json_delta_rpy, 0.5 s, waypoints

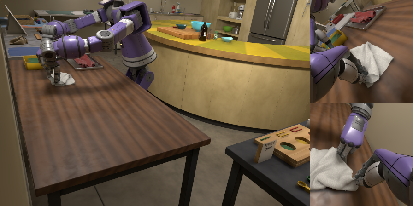R 565 120 949, -4 3 -100, 62 79 0, 0, tips 14 36 126, 24 47 125, 7 50 126, -10 43 55. L 539 236 910, 0 -2 -100, 31 95 -1, 0, tips 14 -39 125, 24 -48 125, 6 -49 126, -10 -43 56. Base. Camera 786 1631 1409, -50 -76 -41, -85 52 8

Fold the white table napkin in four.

{"right": {"position": {"x": 0.1, "y": 0.1, "z": -0.3}, "thumb": {"thumb_x": 1.8, "thumb_y": 16.3, "thumb_z": -5.5}, "index": {"index_x": -2.5, "index_y": -5.4, "index_z": -2.4}, "middle": {"middle_x": -1.1, "middle_y": -6.9, "middle_z": -3.7}, "ring": {"ring_x": 0.0, "ring_y": -0.2, "ring_z": 0.2}}, "left": {"position": {"x": -6.6, "y": 5.9, "z": 25.9}, "rotation": {"roll": 0.8, "pitch": -0.2, "yaw": 3.4}, "thumb": {"thumb_x": 1.9, "thumb_y": -14.4, "thumb_z": -4.8}, "index": {"index_x": -2.1, "index_y": 5.0, "index_z": -1.8}, "middle": {"middle_x": -0.7, "middle_y": 6.0, "middle_z": -2.9}, "ring": {"ring_x": 0.0, "ring_y": 0.5, "ring_z": 0.1}}, "base": {"forward": 0.0, "left": 0.1, "turn_left": 0.0}}
